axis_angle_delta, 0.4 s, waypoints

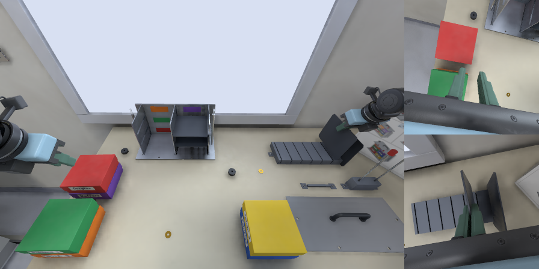R 627 -550 170, 45 -3 -89, 2 -100 5, 3. L 395 344 268, 38 0 -93, -2 -100 0, 24. Base. Head 0 44. Camera 154 0 593, 72 0 -70, 0 -100 0

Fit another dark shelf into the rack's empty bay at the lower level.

right position: -3.3 9.8 2.4; rotation: -0.58 -0.57 0.59 24.7; gripper: 0.0
left position: -0.1 0.0 0.0
head: -0.1 0.0
